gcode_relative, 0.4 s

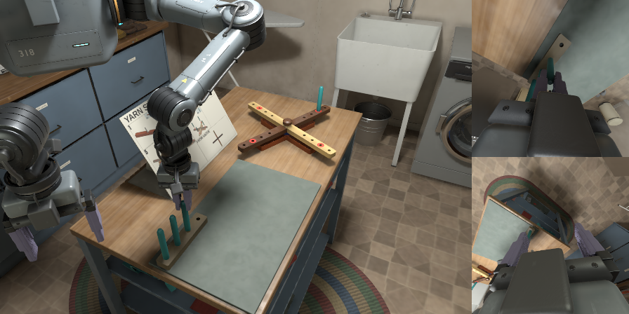R 659 -10 332, 0 0 -100, 0 -100 0, 94. L 447 217 135, 0 0 -100, 41 91 0, 16. Base. Camera 1119 132 789, -75 26 -61, 35 94 -3

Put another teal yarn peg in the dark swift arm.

T2 G91 G1 X-31.2 Y32.8 Z49.8 A0.0 B0.0 C0.0 S14.7
